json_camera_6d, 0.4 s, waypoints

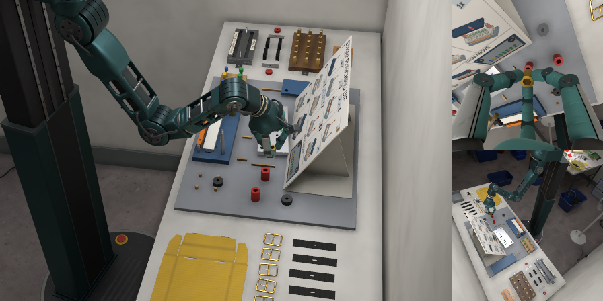R 123 -7 1770, 17 68 72, -92 36 -12, 16, tips 0 -16 151, 14 8 151, -14 8 151. Base. Camera 1358, -2 -73 -68
{"arm": {"position": [0.123, -0.007, 1.770], "rotation": [0.340, 0.641, -0.688, -0.925, 0.361, -0.121], "gripper": 0.016, "thumb": [0.000, -0.016, 0.151], "index": [0.014, 0.008, 0.151], "middle": [-0.014, 0.008, 0.151]}, "base": [0.000, 0.000, 0.000]}

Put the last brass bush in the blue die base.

{"arm": {"position": [0.012, -0.069, 1.845], "rotation": [0.662, 0.514, -0.546, -0.738, 0.574, -0.355], "gripper": 0.002, "thumb": [0.000, -0.008, 0.147], "index": [0.001, 0.003, 0.145], "middle": [-0.002, 0.001, 0.145]}, "base": [0.000, 0.000, 0.000]}
